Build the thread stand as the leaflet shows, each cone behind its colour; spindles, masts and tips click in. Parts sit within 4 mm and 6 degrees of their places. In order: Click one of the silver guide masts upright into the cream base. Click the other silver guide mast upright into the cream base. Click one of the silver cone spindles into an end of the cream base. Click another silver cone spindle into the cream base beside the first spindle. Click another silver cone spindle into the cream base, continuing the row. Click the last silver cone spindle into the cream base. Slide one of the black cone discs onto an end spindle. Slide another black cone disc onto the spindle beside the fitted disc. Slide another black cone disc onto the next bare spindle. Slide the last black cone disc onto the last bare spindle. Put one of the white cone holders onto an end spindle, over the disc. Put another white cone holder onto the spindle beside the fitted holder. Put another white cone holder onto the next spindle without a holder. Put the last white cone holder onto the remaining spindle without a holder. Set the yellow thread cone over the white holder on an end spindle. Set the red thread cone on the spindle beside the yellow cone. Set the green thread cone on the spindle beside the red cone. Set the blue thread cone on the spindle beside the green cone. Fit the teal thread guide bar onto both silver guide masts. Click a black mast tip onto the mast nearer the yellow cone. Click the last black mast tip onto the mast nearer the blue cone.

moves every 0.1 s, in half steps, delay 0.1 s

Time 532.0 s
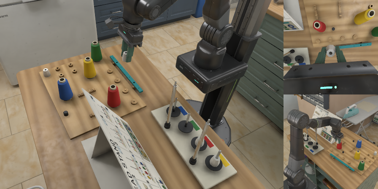C546 R491643438485599492451500587030e571540481

R588508435
R588510435498502499500
R587514433
R587516431
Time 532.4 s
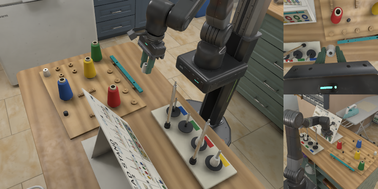C546 R511645423485599492452499588030e579539479

R585518431
R585518431500502500500
R583520430
R580524429
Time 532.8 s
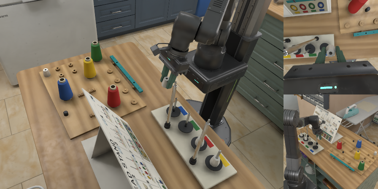C546 R530649408484599493453499589030e583539474

R576528428498500499500
R568528430498502499500
R545522444
R519516462
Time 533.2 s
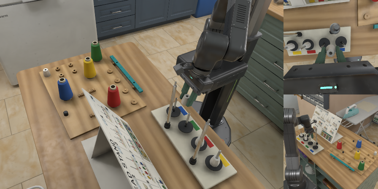C546 R546655391484598493454499589030e587542463

R503508481
R499502496
hold
hold
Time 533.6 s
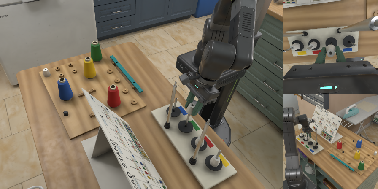C546 R549657386485599492455500589030e587544459

hold
hold
R499500504
R497500505
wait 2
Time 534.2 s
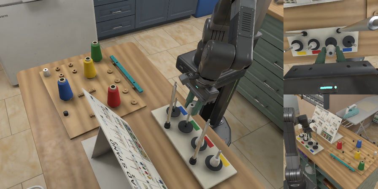C546 R549657386485599492455500589030e587544459

R499508502499500498500
R499518502
R498520501
R501520502
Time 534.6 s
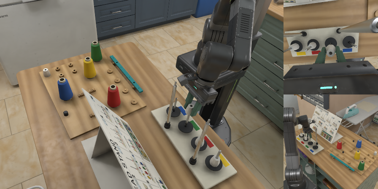C546 R548659386485599492454500589030e586545457

R501530502
R501544502
R501552502
R499556502
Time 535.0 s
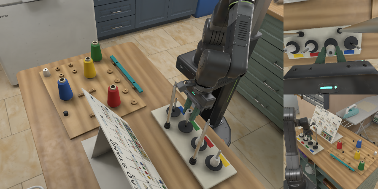C546 R548666386485599492455500589030e585547453

R499550502
R501538502
R501526502
R501516504
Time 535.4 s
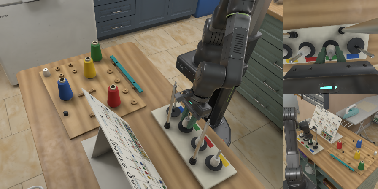C546 R548677386485599492455500589029e584551446

R501506502
R501500502
hold
hold
R501498502499500498515
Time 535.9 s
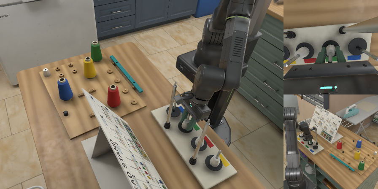C546 R548680386485599492455500589029e584552444

hold
R499498502500500500500
hold
R501496502
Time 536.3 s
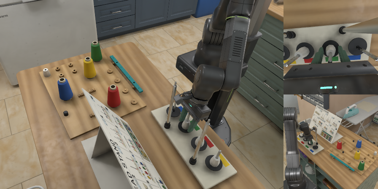C546 R548680386486599492455500589044e583552444

R501494502
R503482503
R508470508
R525452522
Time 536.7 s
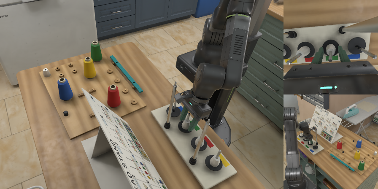C546 R549677386486599492455501589044e584551446

R539438537
R533426553500502500500
R515422564501502502500
R484430571501504502500
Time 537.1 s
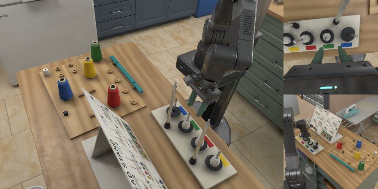C546 R555663395485599492455501589044e589543460

R453442571499504502500
R429456565499504502500
R417466562501504502500
R409476556501504502500
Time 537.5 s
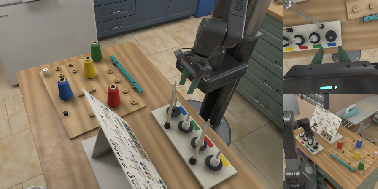C546 R544651410484598492458501591044e589538478

R404484551
R401490548501504504500
R400494546499504504500
R398498542499504504500
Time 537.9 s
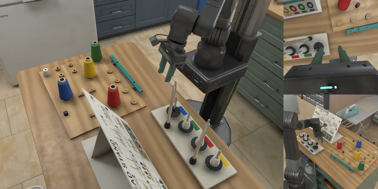C546 R524648421482598492460500592044e585537483

R397500540
R396502538501504502500
R396506538501504502500
R396508537499502504500
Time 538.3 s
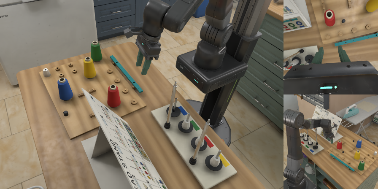C546 R501648430481598491463501593044e577539480

R396508537499502504500
R395508535499504504500
R397510532
R397512534501504504500
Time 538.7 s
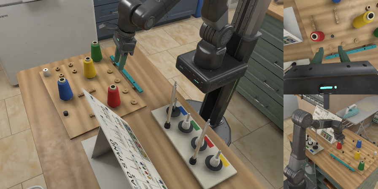C546 R479650438478597491464501593044e564543476

R399512534
R399514532499504502500
R399514532
R399516532499502504500
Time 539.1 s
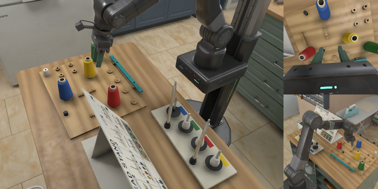C546 R456653445477597491467501594044e548549474

R400516529499504504500
R400518529
R402520529499502502500
R402522527499504504500
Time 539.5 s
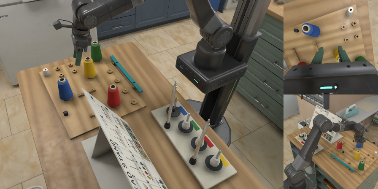C546 R433657452476597491468501595044e532560473

R402522527
R402526527
R402530527499502504500
R407534523499504504500
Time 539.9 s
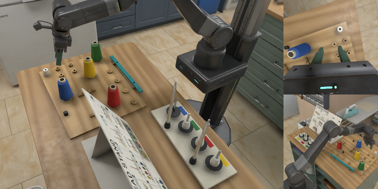C546 R410663458474596491470501595044e515575474

R416536521
R440536514499502502500
R467530509
R488512503
